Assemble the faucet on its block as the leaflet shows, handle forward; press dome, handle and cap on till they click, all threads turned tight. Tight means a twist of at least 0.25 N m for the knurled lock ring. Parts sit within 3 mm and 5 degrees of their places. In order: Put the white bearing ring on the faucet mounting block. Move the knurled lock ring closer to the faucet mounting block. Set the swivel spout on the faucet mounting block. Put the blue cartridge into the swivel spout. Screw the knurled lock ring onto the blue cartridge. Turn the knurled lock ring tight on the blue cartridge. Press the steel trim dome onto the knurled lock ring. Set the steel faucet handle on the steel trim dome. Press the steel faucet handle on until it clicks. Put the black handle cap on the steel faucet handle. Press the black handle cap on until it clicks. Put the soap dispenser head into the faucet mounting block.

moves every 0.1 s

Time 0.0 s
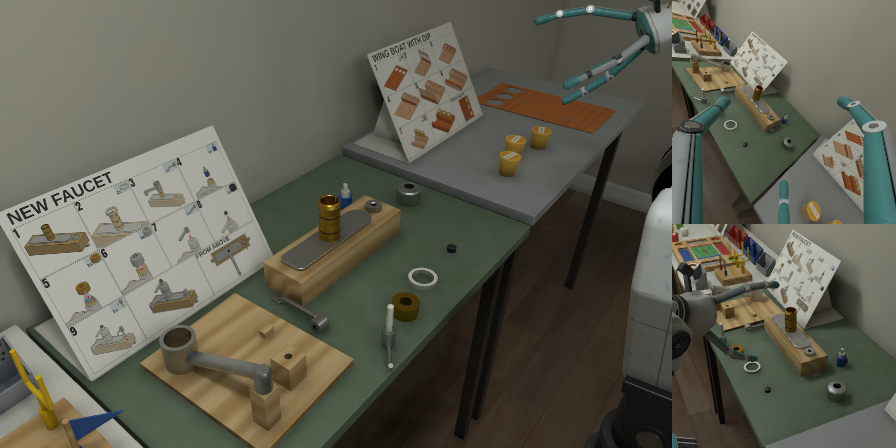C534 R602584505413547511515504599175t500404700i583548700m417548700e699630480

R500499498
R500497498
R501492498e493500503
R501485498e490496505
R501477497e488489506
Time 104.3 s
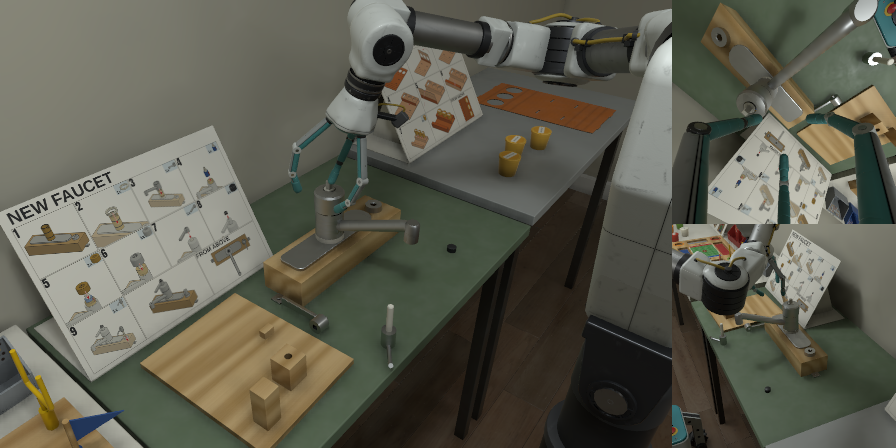C534 R494626464469595511466499406076t500456700i538522700m462522700e598573487

R499526455503510522500
R498531454501511520500e516530488
R497538453497512515500e506534485
R495546455494513510500e498538481
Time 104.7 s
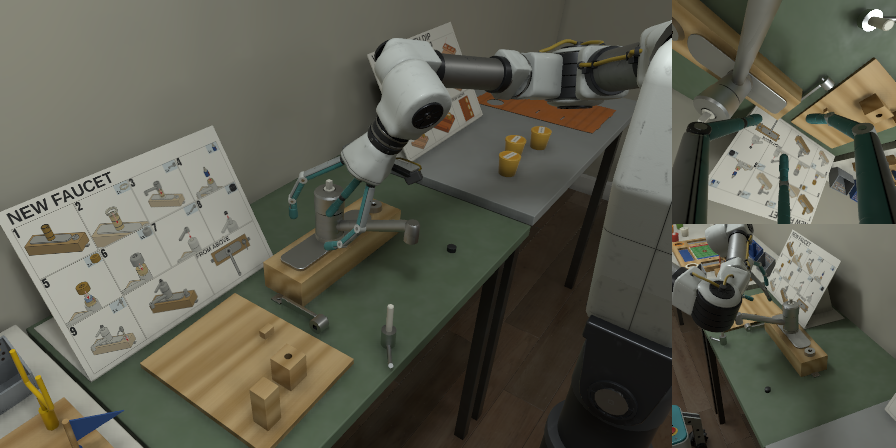C534 R492635449449584518454491411076t500456700i538522700m462522700e603582484

R495554460492514506500e497541477
R496553469492512504500e500536478
R498543480494510503500e504526484
R500528490e505516490
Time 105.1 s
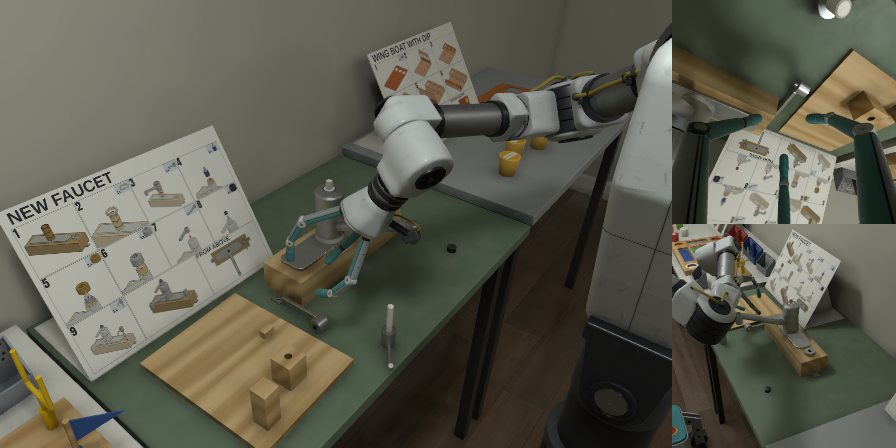C534 R490652438447583518443481420076t500456700i538522700m462522700e601594477

R500515496
hold
R500502498
hold
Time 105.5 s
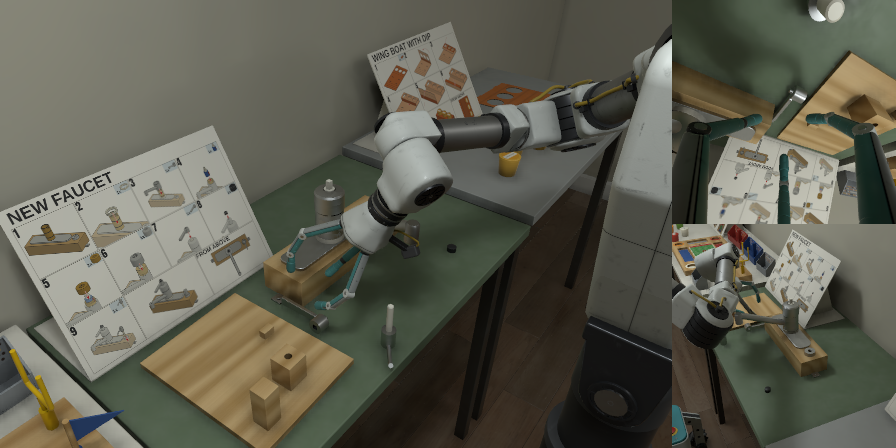C534 R490656437447582519442480421076t500456700i538522700m462522700e602596475

hold
hold
R496499501497500494500t500503500i497498500m503498500
R492499502494500488500t500508500i493496500m508496500
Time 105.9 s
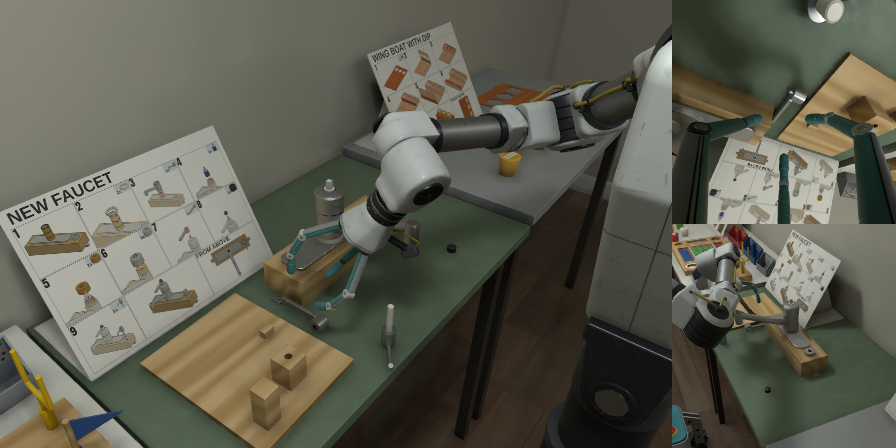C534 R490656438449584517441480422072t500458700i537521700m463521700e601596475

R489502503492500483500t500512500i489494500m511494500
R488505502492500481500t500512500i489494500m511494500
R488508502492500480500t500512500i489494500m511493500
R489509502491499480500t500512500i489493500m511493500
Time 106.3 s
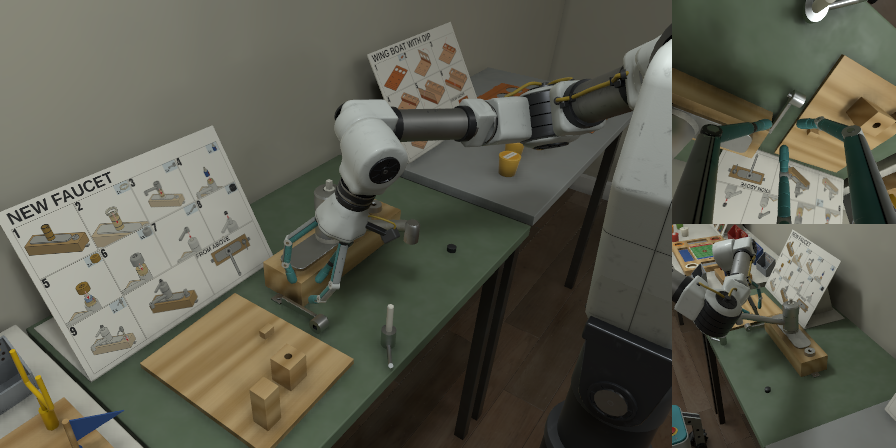C534 R488658438464593511438485423043t500472700i524514700m476514700e591595475

R489511502491499480500t500505499i494496498m507496498
R489511503491499480500t500518494i477487491m523487491
R490512502491499480500t500501500i498499500m502499500
R490511502491500481500t500512497i485491495m515491495
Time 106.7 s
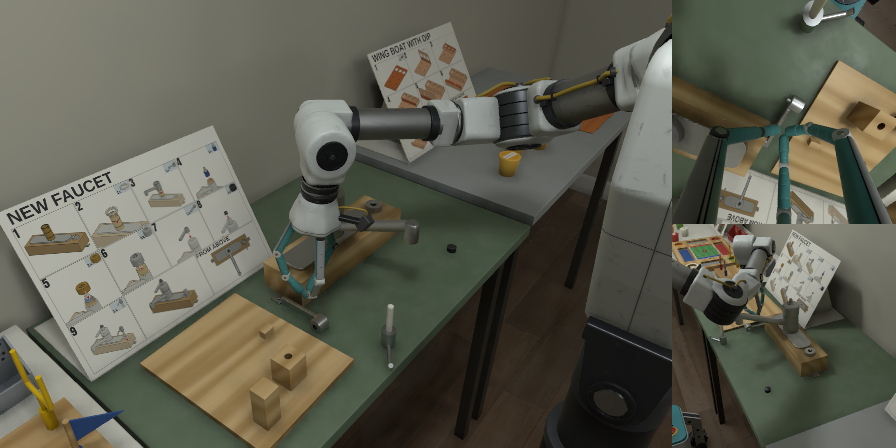C534 R486663439486599501436492424006t500487696i507504695m494503695e578594471

R491512502491500481500t500494503i509505504m490506504
R492513502492500481500
R494514501493499484500
R496514500495499489500
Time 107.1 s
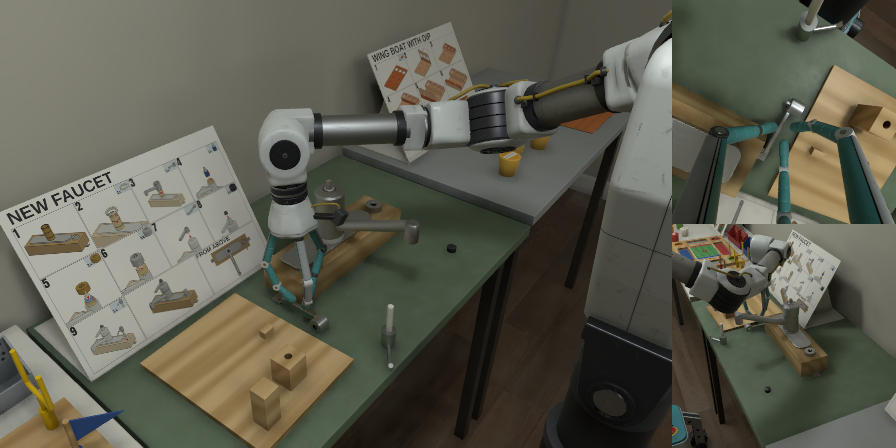C534 R484667439507599492435498424022t500482699i515509699m485509699e566593466

R498514499497500494500
R500514499499500497500
R501515499
R500514498
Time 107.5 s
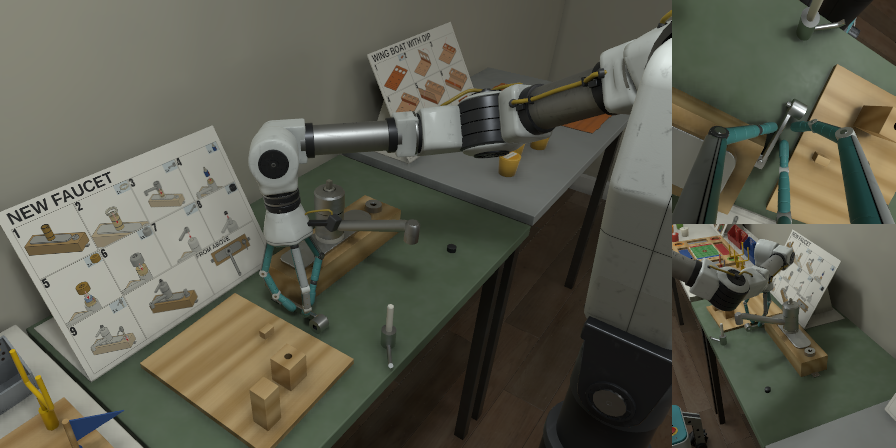C534 R484672439513599489435500424024t500482699i516509699m484509699e563594464

R500511498
R500507499
R500504499
hold
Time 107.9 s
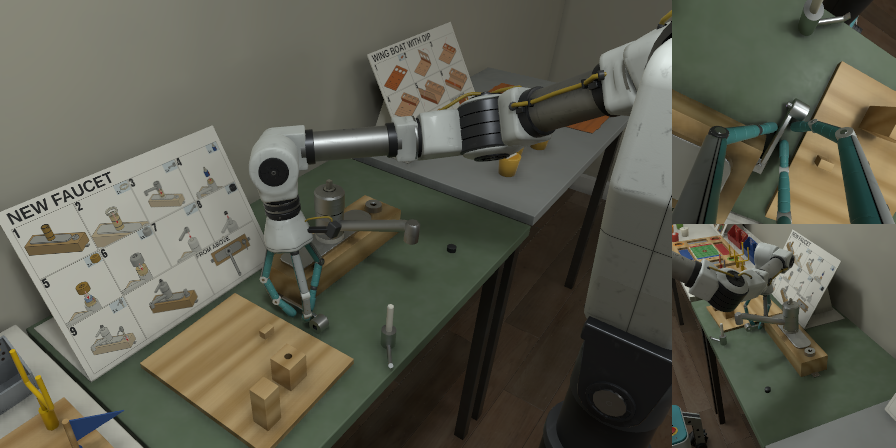C534 R484675439512599489435500424024t500482699i516509699m484509699e563595463

hold
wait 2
Rt500505500i496498500m504498500
R500499498
Rt500505500m504498500
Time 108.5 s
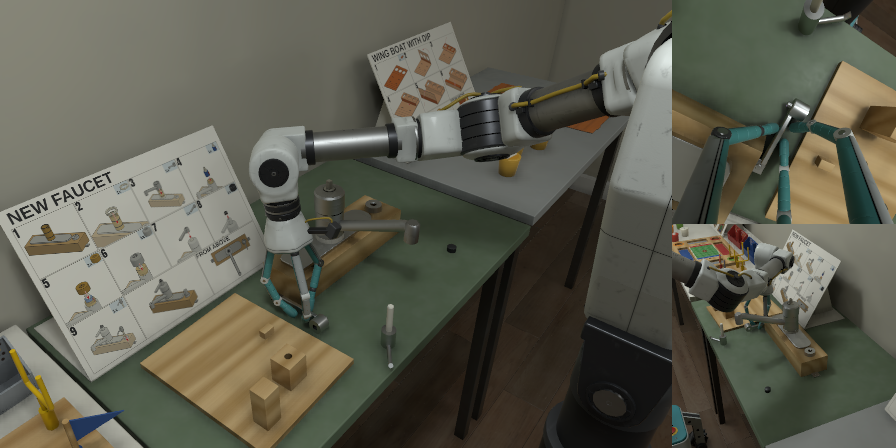C534 R484675439512599489435500424017t500485699i513507699m487508699e563595463

Rt500499500i496498500m504498500
Rm504498500
Rt500501500i501500500m500499500
Rt500512496i489494495m511493495
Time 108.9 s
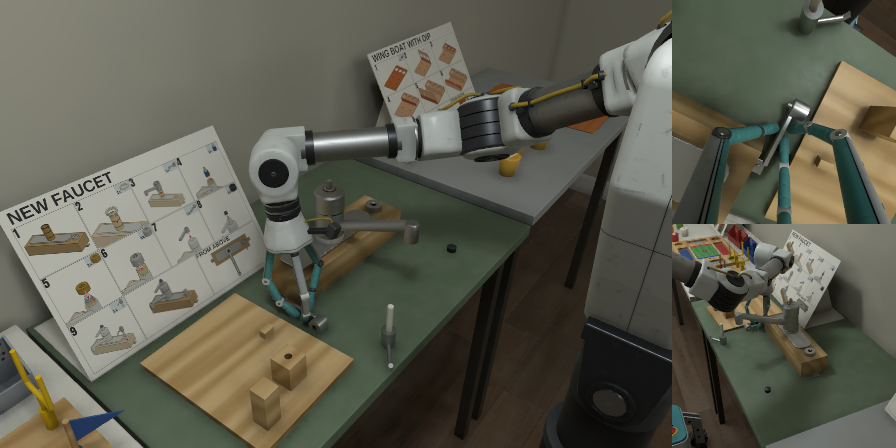C534 R484675439512599489435500424012t500485699i509506699m491506699e563595462

Rt500522492i477487489m524486488
R500496498t500527488i470482484m531481483
R501483496t500526489i475482486m525482485
R503469494t500526489m525481486
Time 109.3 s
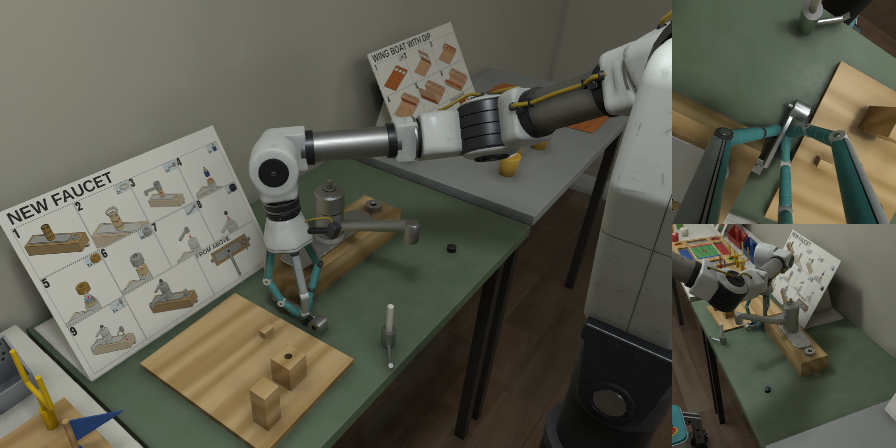C534 R484675439512599489435500424002t500490698i504505697m496505697e563595463

R505456492499497502500m524481486
R506451492497494503500i476481486
R505457494495489506500
R504467498493484508500
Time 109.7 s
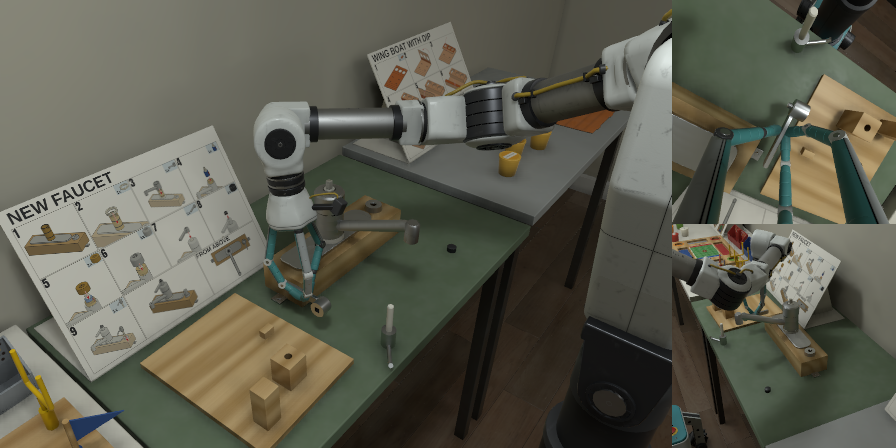C534 R485663437510599488438497421002t500490698i504504697m496505697e565591467

R504476501492481511500m523480486
R504480503492479512500
R505482504492479513500
R504482504493479514500i477480486m523479486
